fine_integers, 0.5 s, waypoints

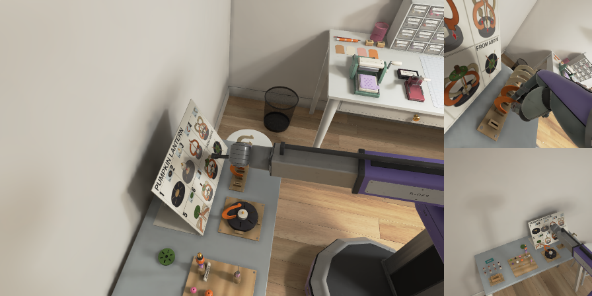R 683 -343 109, 0 0 -100, -29 -96 0, 0, tips 15 41 121, 23 55 121, 6 55 122, -8 30 75, -17 31 66. Base. Camera 803 346 1070, -5 -62 -78, -100 7 1
68325,-34263,10868,-31063,4566,55,0,1509,4130,12147,2337,5490,12117,601,5464,12248,-822,3037,7467,-1725,3132,6646,0,0,0

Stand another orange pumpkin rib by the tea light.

68325,-34263,11868,-31099,4566,-76,0,1603,5107,11758,2256,5085,12005,549,4846,11944,-804,2838,6728,-1581,3065,5963,0,0,0
